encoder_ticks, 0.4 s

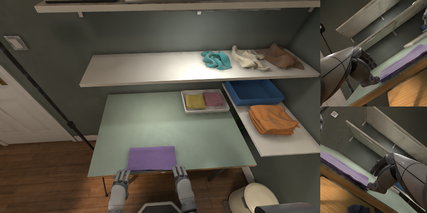R joints -7 32 -73 86 -100 -69 128, 326 -97 858, 76 8 -64, 64 7 77, 30, tips 15 28 134, 25 74 135, 6 73 136, -11 74 131. L joints -26 28 -44 89 -124 -48 142, 320 149 859, 76 -6 -64, -64 5 -77, 31, tips 15 -27 134, 24 -74 135, 7 -74 135, -11 -74 131. Torso joints 928. Base. Camera 128 -5 1623, 65 -4 -76, -6 -100 0
1964,2407,1215,3026,911,1262,3504,30,15,28,134,25,74,135,6,73,136,-11,74,131,1756,2368,1550,3066,632,1497,3658,31,15,-27,134,24,-74,135,7,-74,135,-11,-74,131,928,0,0,2048

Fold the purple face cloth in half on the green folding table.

1958,2414,1216,3049,912,1263,3489,30,15,27,134,25,74,135,6,74,136,-11,74,131,1748,2375,1551,3087,638,1501,3648,31,15,-27,134,25,-74,136,7,-74,136,-11,-75,131,928,0,0,2048
